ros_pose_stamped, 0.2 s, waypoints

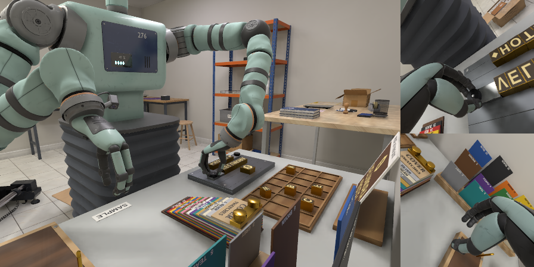R 381 -251 142, 0 0 -100, 100 0 0, 33, tips 12 16 104, 18 62 105, 4 62 105. L 323 93 36, 0 0 -100, 94 35 0, 15, tips 16 -25 104, 20 -54 105, 5 -52 105. Base. Camera 714 -420 303, -64 74 -22, 76 65 0
right_pose: {position: {x: 0.3813, y: -0.2511, z: 0.1422}, orientation: {x: -0.707, y: -0.707, z: -0.002, w: 0.000}}
right_gripper: {position: 0.0335}
right_thumb: {thumb_x: 0.0123, thumb_y: 0.0161, thumb_z: 0.1042}
right_index: {index_x: 0.0182, index_y: 0.0622, index_z: 0.1049}
right_middle: {middle_x: 0.0036, middle_y: 0.0622, middle_z: 0.1048}
left_pose: {position: {x: 0.3231, y: 0.0932, z: 0.0355}, orientation: {x: 0.570, y: 0.822, z: -0.002, w: 0.002}}
left_gripper: {position: 0.0154}
left_thumb: {thumb_x: 0.0159, thumb_y: -0.0253, thumb_z: 0.1041}
left_index: {index_x: 0.0196, index_y: -0.0543, index_z: 0.1055}
left_middle: {middle_x: 0.0055, middle_y: -0.0523, middle_z: 0.1046}
base: {forward: 0.0000, left: 0.0000, turn_left: 0.000}

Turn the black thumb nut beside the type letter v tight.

right_pose: {position: {x: 0.3810, y: -0.2510, z: 0.1424}, orientation: {x: -0.707, y: -0.707, z: -0.003, w: 0.000}}
right_gripper: {position: 0.0338}
right_thumb: {thumb_x: 0.0124, thumb_y: 0.0159, thumb_z: 0.1043}
right_middle: {middle_x: 0.0036, middle_y: 0.0615, middle_z: 0.1047}
left_pose: {position: {x: 0.3222, y: 0.0947, z: 0.0352}, orientation: {x: 0.622, y: 0.783, z: 0.003, w: 0.000}}
left_gripper: {position: 0.0005}
left_thumb: {thumb_x: 0.0179, thumb_y: -0.0643, thumb_z: 0.0821}
left_index: {index_x: 0.0166, index_y: -0.0314, index_z: 0.0955}
left_middle: {middle_x: 0.0045, middle_y: -0.0353, middle_z: 0.0956}
base: {forward: 0.0000, left: 0.0001, turn_left: 0.000}
